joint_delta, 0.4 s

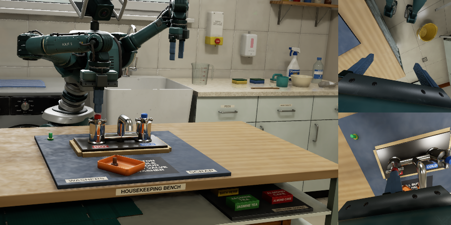R joints 12 101 -7 82 100 -97 41, 347 -599 145, -1 0 -100, 77 64 0, 0. L joints 126 10 -95 80 -56 97 -110, 417 -9 277, 0 0 -100, 0 100 0, 110. Torso joints 342. Base. Camera 1015 -1974 458, -29 93 -20, 95 31 6

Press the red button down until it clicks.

R517488468504491516500501 L499496499495500501499500 B500500500
